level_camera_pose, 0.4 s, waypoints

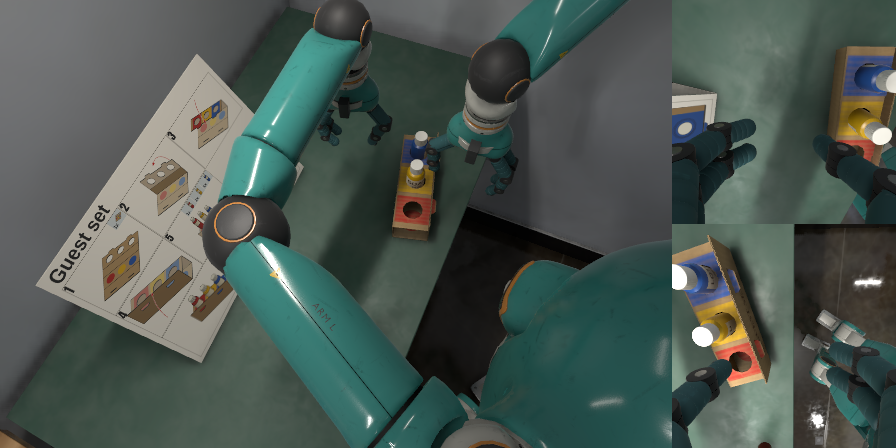R 155 680 398, 0 100 0, 92 0 -40, 81, tips 0 -53 146, 12 45 147, -12 44 146. L -26 678 483, 1 100 -1, 98 -1 -21, 47, tips 0 33 145, 12 -31 146, -12 -31 146. Base. Camera 828, -8 90 42, 100 8 0
R539670350500600500592500460081t500500500i500500500m500500500 L493670371501600499598499479047t500500500i500500500m500500500 B500500500

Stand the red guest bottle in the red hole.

R524671330500600500594500467059t500513500i500489500m500490500 L488669372500600500598500479047
